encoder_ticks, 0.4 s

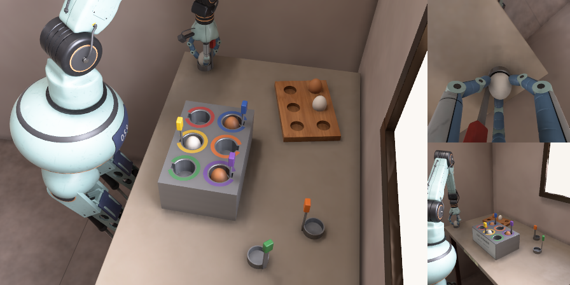R joints -48 34 115 -12 27 -44, 275 337 45, -1 0 -100, -21 98 0, 36, tips 0 -24 147, 24 14 146, -22 13 146. Torso joints 279. Base. Camera 446 -960 1088, -7 66 -75, 99 10 -1
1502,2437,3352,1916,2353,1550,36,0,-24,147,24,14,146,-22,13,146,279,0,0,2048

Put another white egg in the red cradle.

1503,2441,3352,1913,2348,1553,39,0,-27,147,27,16,147,-24,15,146,279,0,0,2048
